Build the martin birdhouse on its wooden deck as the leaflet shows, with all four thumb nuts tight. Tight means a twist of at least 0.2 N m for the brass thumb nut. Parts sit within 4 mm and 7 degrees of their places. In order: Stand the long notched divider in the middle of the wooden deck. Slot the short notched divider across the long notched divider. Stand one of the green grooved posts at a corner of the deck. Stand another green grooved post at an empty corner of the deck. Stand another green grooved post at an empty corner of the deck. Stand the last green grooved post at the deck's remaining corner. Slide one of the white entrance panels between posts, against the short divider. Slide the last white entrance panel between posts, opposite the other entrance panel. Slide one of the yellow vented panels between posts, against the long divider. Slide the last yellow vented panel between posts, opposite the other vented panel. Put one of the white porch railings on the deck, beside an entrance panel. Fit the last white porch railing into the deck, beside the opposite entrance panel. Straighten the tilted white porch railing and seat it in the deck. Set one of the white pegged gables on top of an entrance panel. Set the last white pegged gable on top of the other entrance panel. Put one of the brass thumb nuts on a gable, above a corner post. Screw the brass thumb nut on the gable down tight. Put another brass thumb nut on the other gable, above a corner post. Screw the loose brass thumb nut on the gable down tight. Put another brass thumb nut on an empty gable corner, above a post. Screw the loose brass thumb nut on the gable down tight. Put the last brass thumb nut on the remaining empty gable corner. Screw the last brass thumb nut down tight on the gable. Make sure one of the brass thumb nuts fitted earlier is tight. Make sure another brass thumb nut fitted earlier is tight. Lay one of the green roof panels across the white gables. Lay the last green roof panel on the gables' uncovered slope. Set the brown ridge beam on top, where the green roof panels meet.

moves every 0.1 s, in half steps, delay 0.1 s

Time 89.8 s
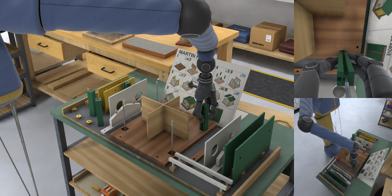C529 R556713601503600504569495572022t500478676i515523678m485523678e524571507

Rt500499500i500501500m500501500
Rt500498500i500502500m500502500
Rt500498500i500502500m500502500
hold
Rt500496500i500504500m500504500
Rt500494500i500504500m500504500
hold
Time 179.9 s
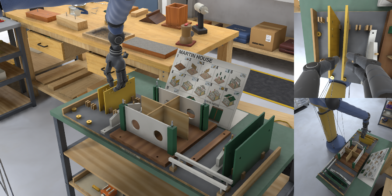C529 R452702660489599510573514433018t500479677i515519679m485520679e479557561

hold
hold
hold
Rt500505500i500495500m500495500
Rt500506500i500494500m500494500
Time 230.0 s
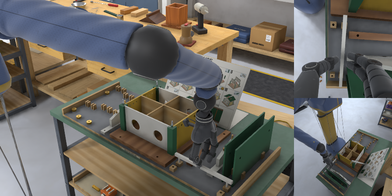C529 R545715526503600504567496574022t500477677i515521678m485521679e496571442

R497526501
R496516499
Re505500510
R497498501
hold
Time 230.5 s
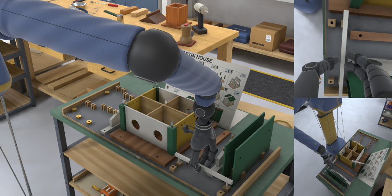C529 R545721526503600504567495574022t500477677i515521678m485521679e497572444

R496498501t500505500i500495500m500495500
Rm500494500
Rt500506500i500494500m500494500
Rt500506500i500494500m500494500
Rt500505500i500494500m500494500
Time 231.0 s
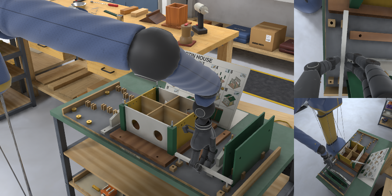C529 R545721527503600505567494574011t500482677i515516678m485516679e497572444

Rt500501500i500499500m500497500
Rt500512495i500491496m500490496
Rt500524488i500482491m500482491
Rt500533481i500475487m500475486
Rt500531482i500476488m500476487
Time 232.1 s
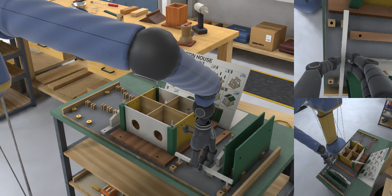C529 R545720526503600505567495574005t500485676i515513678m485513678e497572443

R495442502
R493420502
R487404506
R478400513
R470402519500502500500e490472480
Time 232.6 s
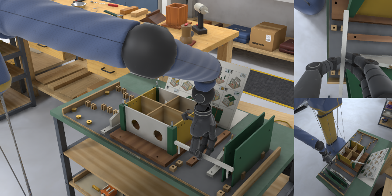C529 R543701527504600505567494574005t500485676i515513678m485513678e493565435

R460410528501500498500e493476485
R441432541501500498500e498488495
R422456551503500499500e503492503
R414468556503500499500e506496508
R413472558503500497500e508502513
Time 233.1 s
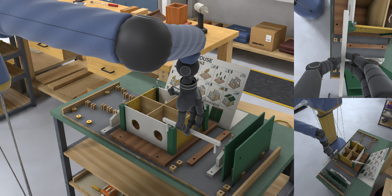C529 R528683538507600507567490573005t500485676i515513678m485513678e492561434

R411480560503500497500e512502519
R412490558505500498500e513506524
R414508556505500498500e516512531
R416526557e523520542
R419540554504500499500e521526548
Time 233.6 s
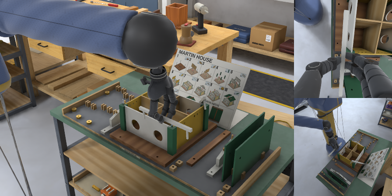C529 R505682554510599511567485573005t500485676i515513678m485513678e497564443

R423548549505500498500e519526547
R426554546503500497500e521532554
R429560545503498497500e520540552
R440572538505500498500e513544547
R454576528
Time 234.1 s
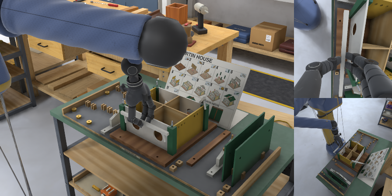C529 R485698567513598513566482573005t500485676i515513678m485513678e504573460

R473568516503500499500
R489554502
R497536497
R499520497
R499508502
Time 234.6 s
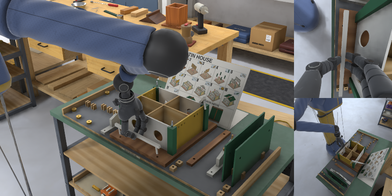C529 R480714570513598514566480572005t500485676i515513678m485513678e504581465

R497502501
hold
R498498499
hold
hold
hold
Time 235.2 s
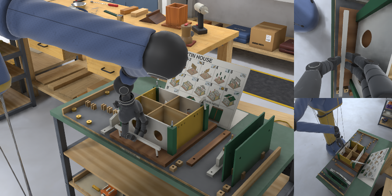C529 R481715570513598515566480572005t500485676i515513678m485513678e504582465

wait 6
R496502505
R497508508500498500500
R498508506
R497504503
R496500501
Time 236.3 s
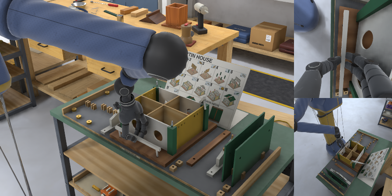C529 R481717571513598515566480573005t500485676i515513678m485513678e504583466

R494498498
R492498497
R492498497
R493500495
hold
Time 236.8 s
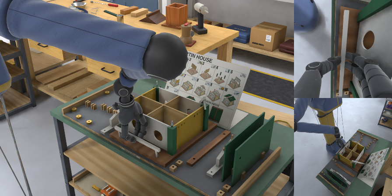C529 R480717570513598515566480573005t500485676i515513678m485513678e504583465

R496500501
R497502501
R497502501
hold
hold
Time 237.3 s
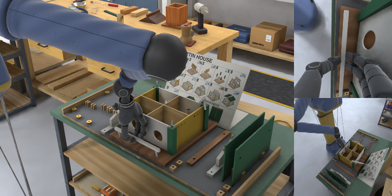C529 R480718571513598515566480573005t500485676i515513678m485513678e504584465

hold
R499498504503500497500t500526487i500479491m500478490
R500498506506500494500t500521490i500484493m500483492e496498488
R501498504506500496500t500515494i500488496m500487495
R504500508t500513495i500490496m500489496
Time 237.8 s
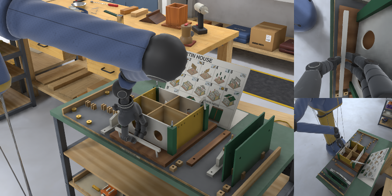C529 R481718571516597518565476572006t500485676i515514678m485514678e503583464

R504500508497500503500t500510496i500491496m500490496
R502500507494500504500t500509497i500491497m500491497
R499502504500500500500t500508498i500492497
R494502498506500496500t500507498m500492497
Ri500492497
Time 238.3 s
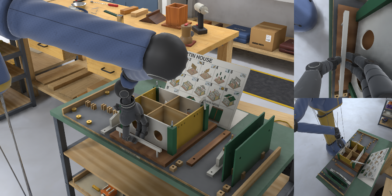C529 R481719572515597517565477572007t500485677i515515679m485514679e503584465

R498498499t500507498
Rt500506498i500493497m500492497
hold
Rm500493497
R497498501
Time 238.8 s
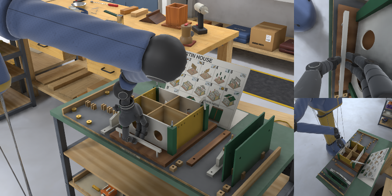C529 R481719572515597518565476572007t500484677i515515679m485514679e503584464

hold
R497500501
R497502501t500504499i500495498m500495498
R497502501t500501499i500498499m500498499
Rt500499500i500501500m500501500
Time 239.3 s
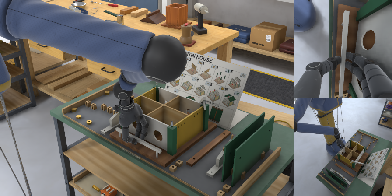C529 R481720572515597518565476572008t500484677i515515679m485515679e503584464

Rt500498500i500502500m500502500
Rt500497500i500504500m500503500
Rt500496500i500504500m500504500
Rt500494500i500505500m500506500
Rt500497500i500503499m500504499
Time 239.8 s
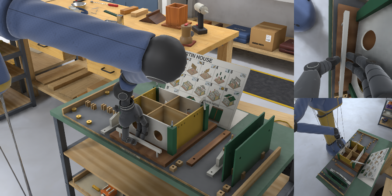C529 R481720572515597518565476572017t500479677i515519679m485519679e503584464

hold
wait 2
R496498499
hold
R496496499
hold
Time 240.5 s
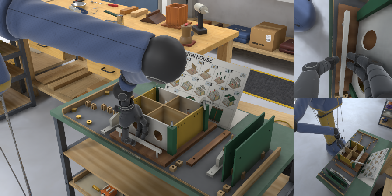C529 R481720572515597518565476572021t500477677i515521678m485521678e503584464

R496490501
R496484501
R496478499
R496476499
R497478501
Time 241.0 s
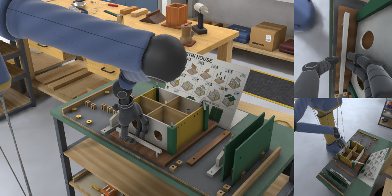C529 R481717571516597518565476572021t500477677i515521678m485521678e503583463

R497482501
R497488501
hold
hold
R497484501
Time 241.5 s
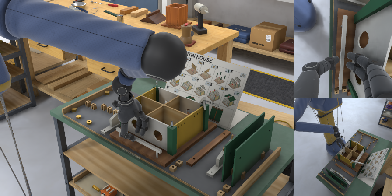C529 R481714571515597518565476572021t500477677i515521678m485521678e503582463

R497468501
R496442499e500470487
R497422501e503458484
R506410508497492501500e503458486
R518412515495482502500e503460492
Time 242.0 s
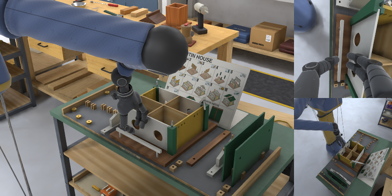C529 R481700572515597519564476573021t500477677i515521678m485521678e504574460

R530428523492474504500e507462505
R536450530492468504500e508470513
R537466532492466506500e509478522
R537474532492464506500
R537480532492464506500
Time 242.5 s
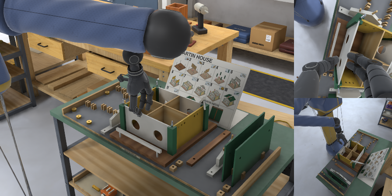C529 R490685578507599516542483589021t500478677i515521678m485521678e506566465

R536482530492464506500
R536484530492464504500
R536486530492466504500
R535486532492466504500e513486553
R537486532492464504500e512484555
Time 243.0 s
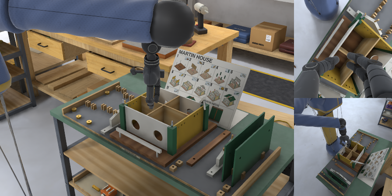C529 R500682587497600509510491599021t500478677i515521678m485521678e509563477

R538486530492464506500e512486562
R535486532492466506500e511484565
R534486531492466504500e511468570
R534488531492464504500e509458575
R535486532492464504500e505454580
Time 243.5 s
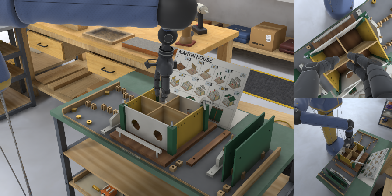C529 R511679595490600499476498597021t500478677i515521678m485521678e512555495

R537484532492466504500t500499500i500501500e502456584
R535486532492466504500e500468585
R536488530492464504500e497484580
R536486530492464504500
R534486529490464503500
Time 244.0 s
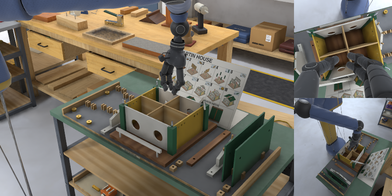C529 R522676604488599489445503583022t500477677i515522678m485521678e512547517

R535484534492464504500e486468599
R534488531492466504500e481462601
R535484534492466504500
R534488531490464503500
R536488530490464503500
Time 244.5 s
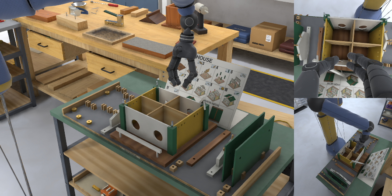C529 R532673612488597477420504560022t500477677i515522678m485521678e507539542

R534490529492464504500
R534492529492464504500
R534492531493464502500m500501500
R533494533493464502500
R532498530492464504500
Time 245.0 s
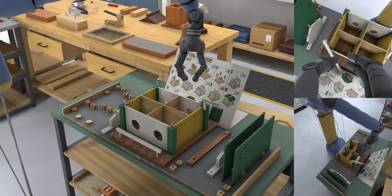C529 R543671621493594467404503529022t500477677i515522678m485522678e499541564

R534504529490464503500
R532512528492466504500e452540593
R525530524495472502500e457556578
R517554517496478501500
R506582506
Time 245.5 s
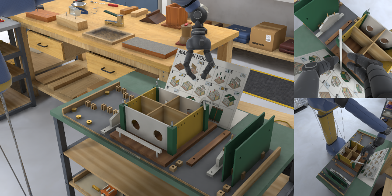C529 R552676628500592460400499499023t500477677i515522678m485522678e489552584

R498594499
R495584496
R495562496
R494538498
R494520498
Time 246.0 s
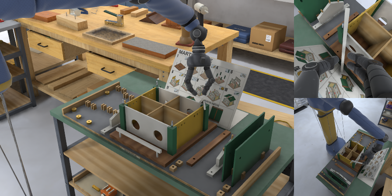C529 R553697629501591459400499496023t500477677i515522678m485522678e485569589

R494508498
R495504496
hold
hold
hold
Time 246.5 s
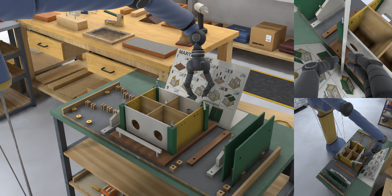C529 R553700629501592460400500496023t500477677i515522678m485522678e484571589

R494508492
R495520485t500501500m500499500
R495530479i500499500
R495530479i500499500
R495524483m500499500
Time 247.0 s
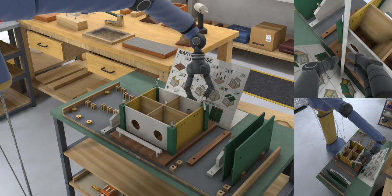C529 R553705626501591460400499496021t500477677i515522678m485522678e485575587

R495516490
R494508492
R494502494
R495498496
hold
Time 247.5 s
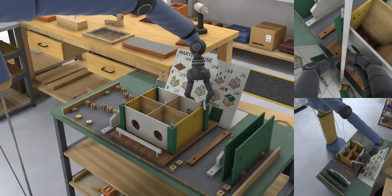C529 R553709625501592460400500496021t500478677i515521678m485521678e486576587

hold
Rt500505500i500496500m500496500
Ri500495500m500495500
Rt500505500m500495500
Rt500505500i500495500m500495500
Rt500505500i500495500m500495500
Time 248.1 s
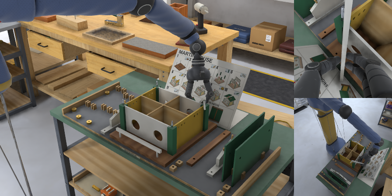C529 R553709625501592460400500496010t500483677i515516678m485516678e486576587

Rt500501500i500495500m500495500
Rt500505498i500497499m500497499
Rt500512494i500492496m500492496
Rt500519491i500488494m500487494
Rt500520491i500487494m500486494
Ri500486494m500485493
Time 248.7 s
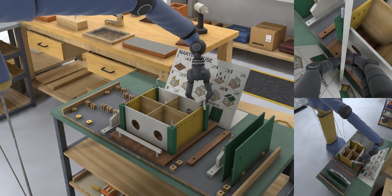C529 R553709625501592460400500496006t500485676i515514678m485514678e486576587

hold
hold
R495486496m500485494
R495474496
R497466497
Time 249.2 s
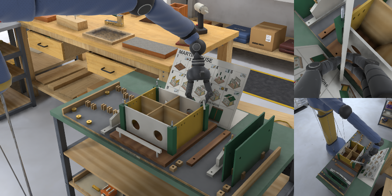C529 R553708625501592460400500496006t500486676i515514678m485514678e487574586

R497462497
R496462499
R494464500501498503500
R492466504504488506500
R489472507507478509500e514482479
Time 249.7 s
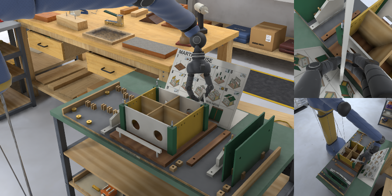C529 R553699625501592461400499494006t500486676i515514678m485514678e490564582

R488480511509472510500e516490474
R488488511511468510500e516488472
R487492512511466510500e517500470
R486492514511468510500
R486496514513468511500e516504472
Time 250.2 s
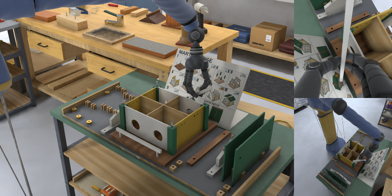C529 R550696628503595470407492465006t500486676i515514678m485514678e496558572

R488494515514470514500e513510469
R483496517516472514500e514512467
R481496519520474516500e518506466
R478498520523480519500e519518460
R475498523524486521500e517538457
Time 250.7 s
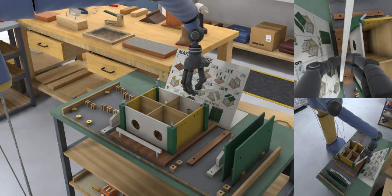C529 R547695634497599484422488439006t500486676i515514678m485514678e502558560

R475502523525488524500
R475502523527490525500
R472508524527492525500
R474516520524494523500
R481526512517496517500
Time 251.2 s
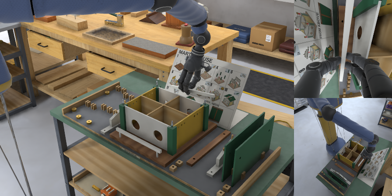C529 R539698641473596507432487428006t500486676i515514678m485514678e505566550

R488536504510498508500
R491540501
R494540500502500501500
R496538499
R495536496
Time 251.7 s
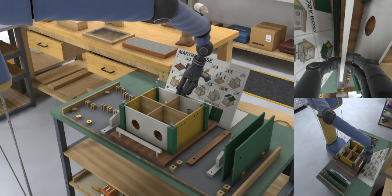C529 R538709642469594511434487426006t500486676i515514678m485514678e504575551

R494526498
R494516498
R496506499
R498502499
hold
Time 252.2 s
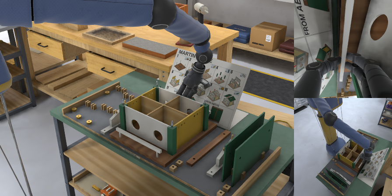C529 R537715642469594512434488426006t500486676i515514678m485514678e503579552

hold
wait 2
R496496499
R495496496
hold
hold
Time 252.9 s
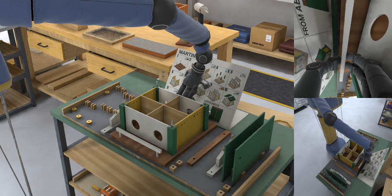C529 R537715641470595512434488426006t500486676i515514678m485514678e503579552

hold
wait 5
R494502498495498502500
R493506495492498506500
R492504499494498504500
R494502498
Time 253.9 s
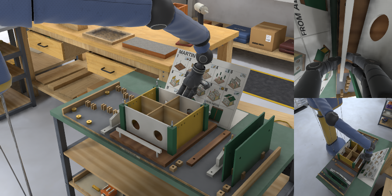C529 R537716641467594508435483426006t500486676i515514678m485514678e501580558

R498500499
R499498502
R499500504
R499500504
R499498502
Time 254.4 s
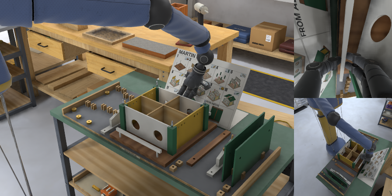C529 R537717642467594507435483426006t500486676i515514678m485514678e499581560

R499496502
R496498499
R493500495
hold
hold
